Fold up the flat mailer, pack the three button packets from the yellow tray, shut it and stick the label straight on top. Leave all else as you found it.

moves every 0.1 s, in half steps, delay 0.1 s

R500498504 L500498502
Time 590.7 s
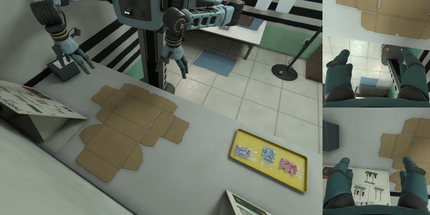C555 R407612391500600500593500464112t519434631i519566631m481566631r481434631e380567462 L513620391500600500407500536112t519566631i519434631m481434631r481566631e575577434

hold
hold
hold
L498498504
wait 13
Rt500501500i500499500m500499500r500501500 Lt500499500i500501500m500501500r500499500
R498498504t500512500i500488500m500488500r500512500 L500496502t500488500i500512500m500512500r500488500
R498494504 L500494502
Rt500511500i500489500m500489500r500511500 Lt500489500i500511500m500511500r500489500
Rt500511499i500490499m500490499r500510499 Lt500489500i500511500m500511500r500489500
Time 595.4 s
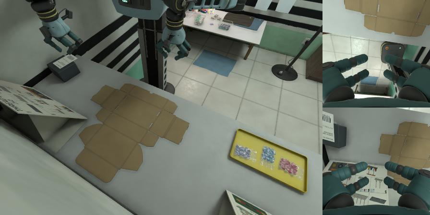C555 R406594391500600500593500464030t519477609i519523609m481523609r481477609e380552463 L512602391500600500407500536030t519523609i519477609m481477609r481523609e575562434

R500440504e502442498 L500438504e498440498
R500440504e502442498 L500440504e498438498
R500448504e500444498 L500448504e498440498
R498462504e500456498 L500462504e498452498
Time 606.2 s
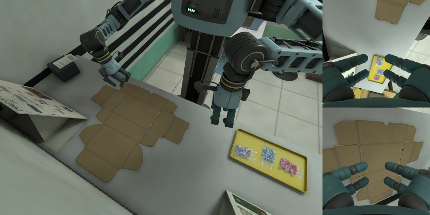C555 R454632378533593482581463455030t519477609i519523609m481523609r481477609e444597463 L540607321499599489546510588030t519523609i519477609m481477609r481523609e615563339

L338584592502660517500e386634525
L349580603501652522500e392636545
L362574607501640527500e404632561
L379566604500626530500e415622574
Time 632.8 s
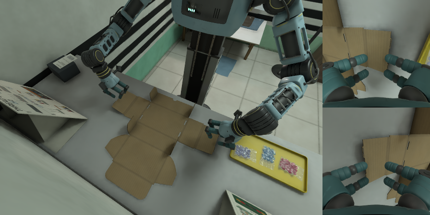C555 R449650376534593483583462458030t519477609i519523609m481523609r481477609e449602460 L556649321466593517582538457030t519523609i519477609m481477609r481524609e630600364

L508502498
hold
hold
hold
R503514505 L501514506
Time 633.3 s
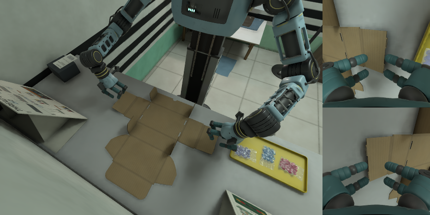C555 R447650376534593483583462458030t519477609i519523609m481523609r481477609e448601460 L557650320466593517582538458030t519523609i519477609m481477609r481524609e631599364

R505530509 L503530510
R505544509 L501544511
R506550506 L502550508
R504550503 L501550506
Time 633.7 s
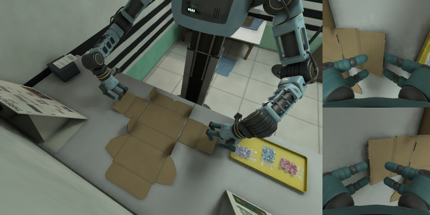C555 R448655377534593483583462458030t519477609i519523609m481523609r481477609e449602460 L558655321466593517582538458030t519523609i519477609m481477609r481524609e631600365

R503546501 L500546504
R503532501 L497532504
R504518500 L497518504
R511510499 L490510507
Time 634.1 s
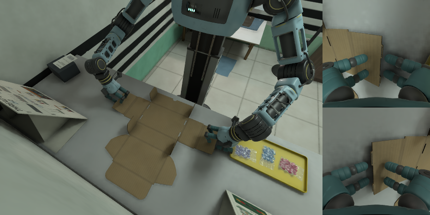C555 R448661377533593483583463458029t519478608i519523609m481523609r481478608e451603460 L558661321466593517582538458029t519522608i519477609m481477609r481522608e629602366

R518510495 L485508510
R520508491t500498502r500498502 L481508511t500502502
R520508491t500498503r500498503 L481506511r500502502
R517506493t500497503 L484504509t499503503r500502503
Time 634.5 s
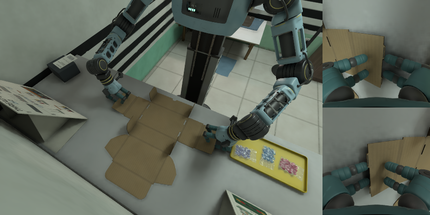C555 R450661376533593483583463458029t519478607i519523609m481523609r481478607e451604459 L556661322467593516583537458029t519521607i519477609m481477609r481522608e628602366

R511502496r500497503 L490502507
R508496498r500497503 L494496506r500503503
R504490500t500497503r500497503 L497490504t500503503
R504484500t500497503r500497503 L497484504
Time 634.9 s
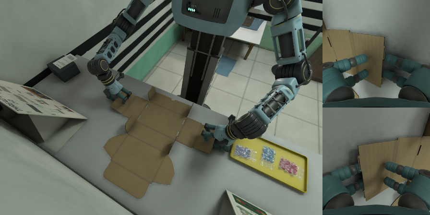C555 R451660376533593483583463458030t519477609i519523609m481523609r481477609e451604459 L555660323467593517583537458030t518523609i519477609m481477609r481523609e628603366

R503478501 L499478503
R503470501r500499500 L499470503r500500499
R504464503t500501498r500501498 L500464504t500499499r500499499
R507458501t500502498r500502498 L498458505t500498498
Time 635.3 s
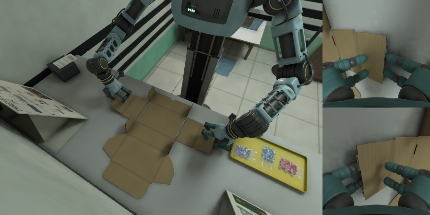C555 R451657375533593483583463458032t519475611i519523609m481523609r481475611e451603460 L554657323466593517583538458032t518525611i519477609m481477609r481524610e629602366

R508454498 L494454506
R511450496 L489450506
R513450495 L488448507
R511462496 L490460507
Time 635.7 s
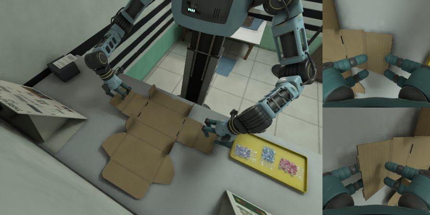C555 R452650375533593483583463458031t519476609i519523609m481523609r481476609e450602459 L553650323466593517583538458030t518523609i519477609m481477609r481524610e629601365

hold
hold
hold
hold
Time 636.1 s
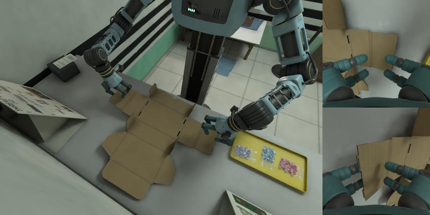C555 R453647374533593483583463458030t519476609i519523609m481523609r481476609e449602459 L552646324466593517583538458030t518523609i519477609m481477609r481524610e629600364

R501498502
R499500503 L503500501
R488506507 L510506493
R473512510 L517514486
R463518511 L524520478
R458520511 L526520477
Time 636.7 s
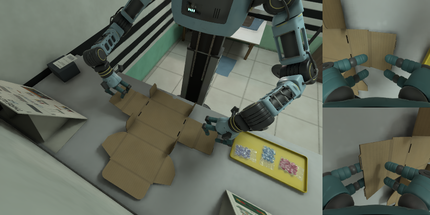C555 R452648375534593483583462458030t519476609i519523609m481523609r481477609e449602459 L553647323466593517582538458030t518523609i519477609m481477609r481524610e630600364

R468516508 L520516482
hold
hold
R497500504
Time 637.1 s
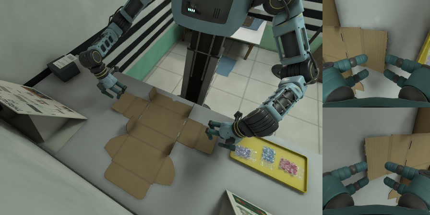C555 R447650376534593483583462458030t519477609i519523609m481523609r481477609e448601459 L556650320466593517582538458030t518523609i519477609m481477609r481524610e630600364

hold
hold
R502510504 L483498511498500496500
R503518505 L462498523495500491500
R504528507 L432500539492500486500
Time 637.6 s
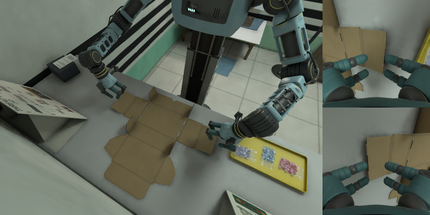C555 R446651376533593483583463458030t519477609i519523609m481523609r481477609e448601460 L555650320467593517583537458030t518523609i519477609m481477609r481524610e629600364

R503530505 L410500551489502481500
R503532505 L392502561488500477500
R504532507500502500500 L383500566486500474500
R504532507 L377500567486500474500
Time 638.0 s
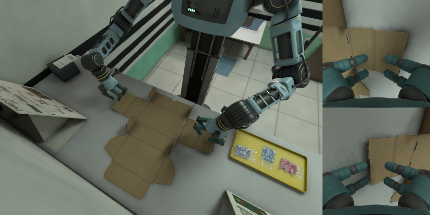C555 R447655377533593483583463458030t519477609i519523609m481523609r481477609e449602460 L545651326475596513585528456030t518523609i519477609m481477609r481524610e621602362

R504530507 L378500569486502474500
R503522505 L378500569484502475500
L385506565485500476500
L408518552487500480500
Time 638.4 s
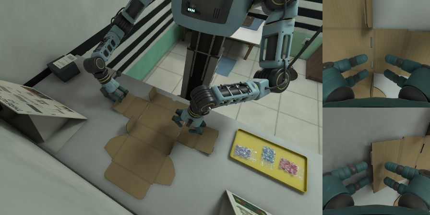C555 R447660378534593483582462457030t519477609i519523609m481523609r481477609e450603460 L526651336490599506588512454030t518523609i519477609m481477609r481524610e603605360

L434534538491500487500
L462544523
L482548512498500496500
L494548506
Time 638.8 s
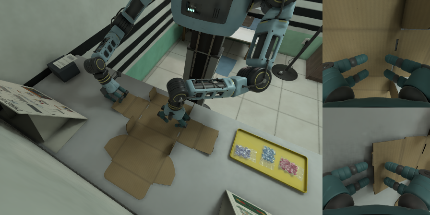C555 R447660378533593483582463457029t519477609i519523609m481523609r481478609e450603460 L513657343499600500589501454030t518523609i519477609m481477609r481524610e587605363

L501544502
R510500497 L503532501
R515500494r500499501 L503518501
R522500490
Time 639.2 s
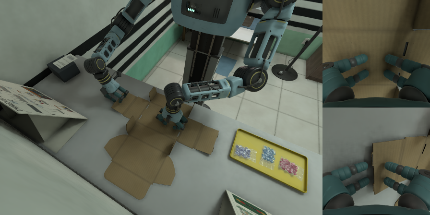C555 R447660378533593483582463457030t519477609i519523609m481523609r481478609e450603460 L513662343500600500589500454030t518523608i519477609m481477609r481523609e587605363

R523500488 Li500500501
R525500487r500499500 Lm500500501
R525500487 Lt500500501
R525500487 Lr500499501
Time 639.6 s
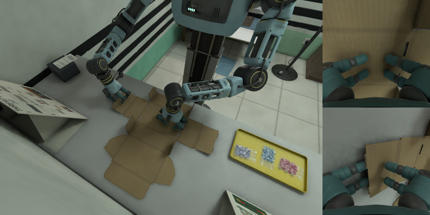C555 R451660376533593483582463457030t519477609i519523609m481523609r481477609e451604459 L513662343500600500589500454030t518523608i519477608m481477608r481523608e586605363

R525500487t500499501r500499501 Lt501500502i500500502
Lm500500502
Lr500499502
hold
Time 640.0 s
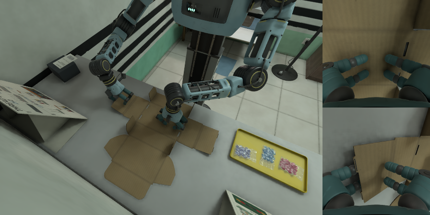C555 R454660374533593483582463457030t519477609i519523609m481523609r481477609e452605458 L512662343500600500589500454030t519523608i519477609m481477609r481523609e586605363

hold
hold
R519494492 Lt499501502
R533484485 Lr500500501
R541464480 Lm500499501
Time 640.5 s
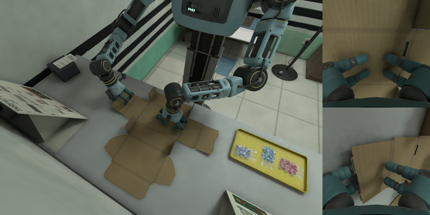C555 R454660374533593483582463457030t519477610i519523609m481523609r481476609e452605458 L512662343500600500589500454029t519523609i519477609m481477609r481523609e586605363

R542446477t500500499 Li500499502
R540436478t500501499r500501499
R542432477
R547434474 Lt500502502
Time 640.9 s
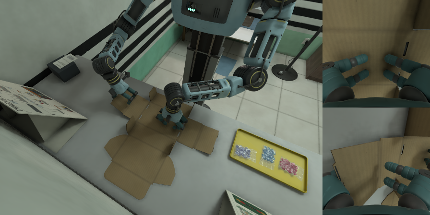C555 R461652371533593483582463457032t519475610i519523609m481523609r481475610e452605455 L512662344500600500589500454029t518523609i519478609m481478609r481523609e586605363

R554440473r500502499 Li500498502
R559446470497500495500t500502499e515506469 Lm500498501
R561450469494500489500r500502499e519510472
R562454468491500484500
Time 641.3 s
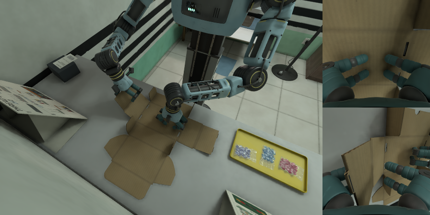C555 R469643367534592482582462457030t519477609i519523609m481523609r481476609e454605451 L512662344500600500589500454029t518523609i519478609m481478609r481523609e586605363

R564460467489500481500
R566466466488500477500r500501500 Lm500498502r500501502
R568474465488500477500t500501500 Li500497502
R566484466490500478500
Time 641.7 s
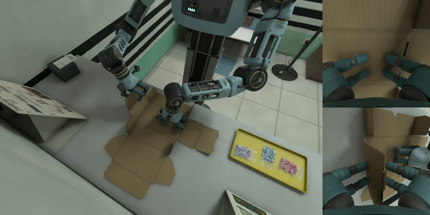C555 R477638362541588478578453459030t519477609i519523609m481523609r481477609e456606449 L512662344500600500589500454029t518523609i519478609m481477609r481523609e586605363

R558492468491500484500 Lm500497502
R542496477494500489500
R521496489497500495500r500499500 Lt501503503
R493492504501500502500t500500501
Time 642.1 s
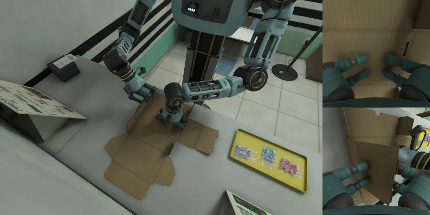C555 R486635358550583474573444462029t519478609i519523609m481523609r481478609e460608446 L512662344500600500589500454029t518522609i519477609m481477609r481522609e586605363

R470486516504500507500
R450476525507500512500 Lm500497501r500502501
R441466530509500516500t500499500
R441452530511500521500
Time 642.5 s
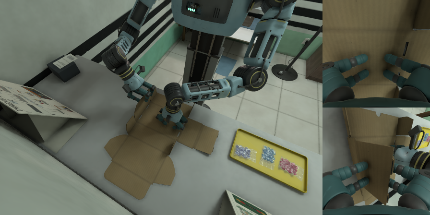C555 R484634359548584475575446461030t519477610i519523609m481523609r481477609e458607446 L512662343500600500589500454029t520522609i519477609m481477609r481522609e586605363

R449442528512500523500 L503512501r500502501
R461440517515500528500e465460473 L503494501t499504502
R478450505517500532500e465452460 L507472501499500503500
R501472486520500537500e474448439 L527448490501500506500t499504502r500502501
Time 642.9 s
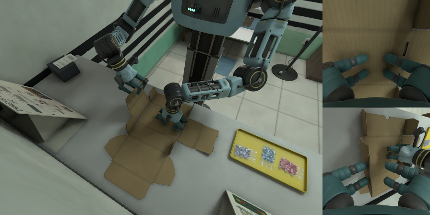C555 R475626363538590480580457458031t519476610i519523609m481523609r481477609e453603446 L512662344500600500589500454030t519523609i519477609m481476609r481523609e586605363

R525494471522500540500e487448423 L551432477504500511500t500501500i500500499m500501500r500500499
R543512461523500542500e506450410 L583444460508500519500t500498498m500502499r500499499
R549522455521500543500e519454405 L608466448512500523500t500497498i500502498e617500493
R549532453517500536500e532466412 L623484438514502526500i500501499e631498502
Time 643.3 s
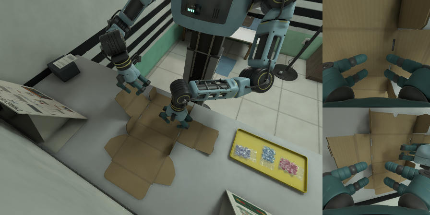C555 R476624360519598491587478455031t519476609i519523609m481523609r481477609e450595436 L518654341496600502589505454034t519525610i519476610m481475610r481524609e594605361

R549538453512500530500 L632492433514502526500
R548544458509500520500 L632494433515500528500
R545548462 L630494434514500526500
R544550467 L625500437513500527500
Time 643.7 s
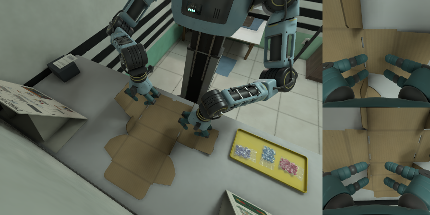C555 R484630352501600500589499454031t519476609i519523609m481523609r481477609e457591421 L539652330479597511586523455031t519523609i519476609m481476609r481523609e619604362

R538546470 L614508442511500524500
R526532481 L584524457508500519500
R515518490 L552538474
L524534489
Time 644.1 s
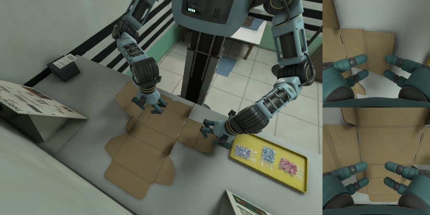C555 R489637348500600501589501454031t519476609i519523609m481523609r481477609e462592418 L554653322468593516583536457031t519523609i519476609m481476609r481523609e629601364

hold
L501508502500500500500
hold
hold
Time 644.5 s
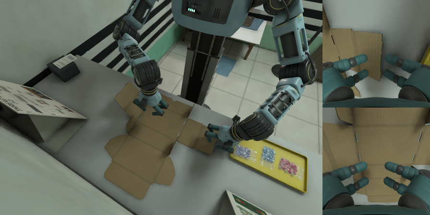C555 R490638347500600500589500454031t519476609i519523609m481523609r481477609e462592418 L557657320466593517582538457031t519523609i519476609m481476609r481523609e630601365

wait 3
R497500504
L497498504
R497498504
hold
hold
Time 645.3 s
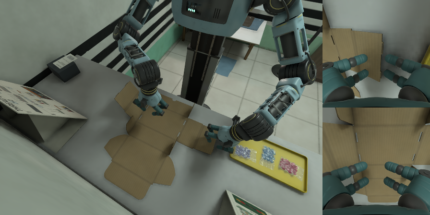C555 R490638347500600500589500454031t519476609i519523609m481523609r481477609e462592418 L557657320466593517582538457031t519523609i519476609m481476609r481523609e629601365

hold
Ri500500501m500500501r500500501
Rt500495506i500505507m500505507r500495507
Rt500483517i500518518m500518518r500482518
Rt500469520i500533521m500533521r500467521
Rt500466515i500533516m500533516r500467516
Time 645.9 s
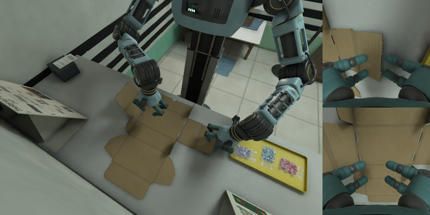C555 R490637347500600500589500454043t519470617i519529616m481529616r481471616e462592418 L557657320466593517582538457031t519523609i519476609m481476609r481523609e629601365

Rt500478506i500527506m500527506r500473506
hold
Rt500495499
hold
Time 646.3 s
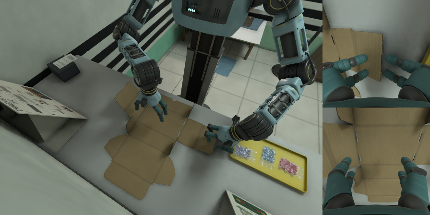C555 R490637347500600500589500454112t519437632i519565631m481565631r481435631e462592418 L557657320466593517582538457031t519523609i519476609m481476609r481523609e629601365

R499502503t500504499i500494500m500494500r500506500
R499512503t500512500i500488500m500488500r500512500 L499502503
R501526502t500512500i500488500m500488500r500512500 L499506503
R501542502t500511500i500489500m500489500r500511500 L499510503
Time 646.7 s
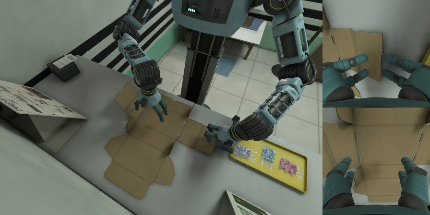C555 R490638347500600500589500454099t519443631i519558631m481558631r481442632e462593418 L557657320466593517582538457031t519523609i519476609m481476609r481523609e629601365

R501552502t500511500i500489500m500489500r500511500 L502514504
R502554504t500511500i500489500m500489500r500511500 L502514504
R502548504t500511500i500489500m500489500r500511500 L502512504
R502532504t500511500i500489500m500489500r500511500
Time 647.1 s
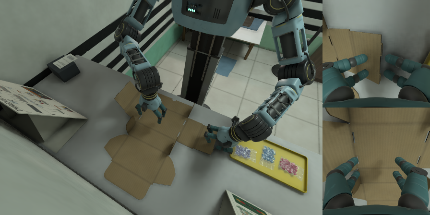C555 R490646347500600501589500454073t519457631i519545631m481545631r481454632e464595419 L557660320466593517582538457031t519523609i519476609m481476609r481523609e629602366

Rt500511500i500489500m500489500r500511500
R501506502t500510500i500489500m500489500r500511500 L499500503
Rt500505500i500494500m500494500r500510500
R501500502500498500500t500504500i500495500m500495500r500505500
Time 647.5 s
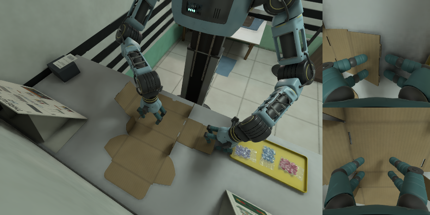C555 R490649347500600500589500454050t519468631i519534632m481534632r481465632e464595419 L557660321466593517582538457031t519523609i519476609m481476609r481523609e629602366

Rt500503499i500496499m500496499r500503499
Rt500508498i500489498m500489498r500509498
Rt500501500i500498500m500498500r500501500
R499500503t500498500
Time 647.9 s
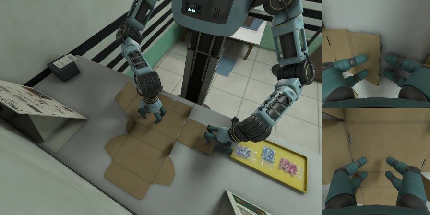C555 R490649347500600500589500455038t519474631i519528631m481528631r481472631e464595419 L557660321467593517582538457031t519523609i519476609m481476609r481523609e629602366

R499508503t500496501
R499518503r500499500 Lt500500501
R499526503
R499528503
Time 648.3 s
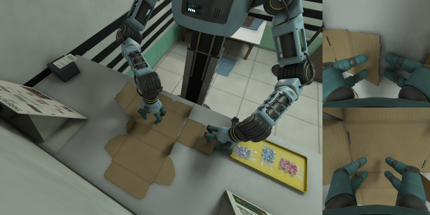C555 R490650347500600501589500455040t519472631i519528631m481528631r481472631e465595419 L557660321467593517582538457031t519523609i519476609m481476609r481523609e629602366

R499530503
R497530504
R497530504 Lt500501500
R499528503
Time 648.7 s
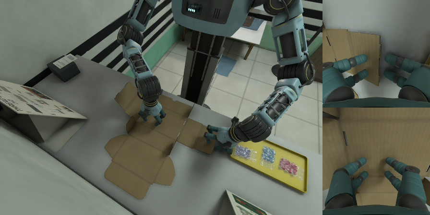C555 R490656347500600501589500455040t519472631i519528631m481528631r481472631e466597419 L557660321467593517582538457030t519522609i519476609m481476609r481523609e629602366

R499522503 L492500507
L486500508
L478500510
Rt500501500 L475500509
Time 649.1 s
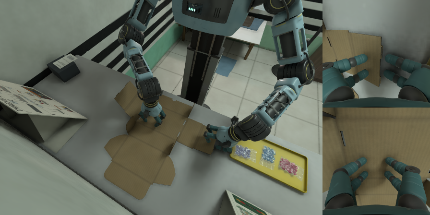C555 R490656347500600500589500455040t519471631i519527631m481527631r481472631e466597419 L556660321466593517582538457031t519523609i519476609m481476609r481523609e628602365

L480496509
L485492506
L491488505
Ri500501501m500502501 L492486502
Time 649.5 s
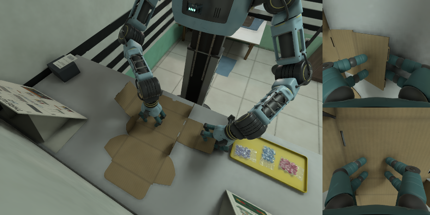C555 R490656347500600500589500455040t519471631i519528631m481527631r481472631e466597419 L553660323466593517582538457031t519523609i519476609m481476609r481523609e627603365

Rr500500501 L489488504
Ri500502501 L485492506
L481496508
L481498508
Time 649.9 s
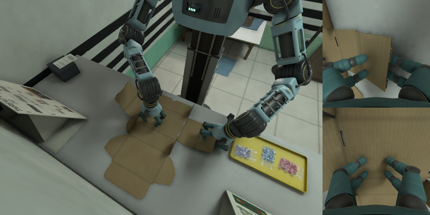C555 R490656347500600500589500455040t519471631i519528631m481527631r481472631e466597419 L552658323466593517582538457031t519523609i519476609m481476609r481523609e627602365

Rt500502501 L486498508
hold
Rm500502501r500499501
L496500500
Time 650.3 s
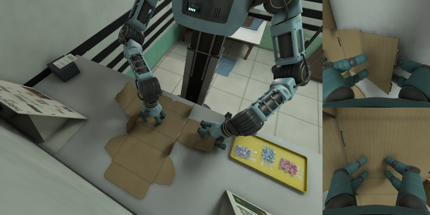C555 R490656347500600500589500455040t519472631i519528631m481528631r481472631e466597419 L550658324466593517582538457031t519523609i519476609m481476609r481523609e626603365

Rm500502501
Ri500502501 L497500499t500499500
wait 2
L499500498
L498502496
Rr500498500
hold
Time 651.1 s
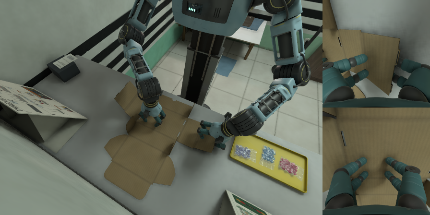C555 R490656347500600500589500455040t519472631i519528631m481528631r481473631e466597419 L550658324466593517582538457031t519523609i519476609m481476609r481523609e626603365

hold
hold
Rt499501500 L489500504
L480498509
Rm500503501 L473498513
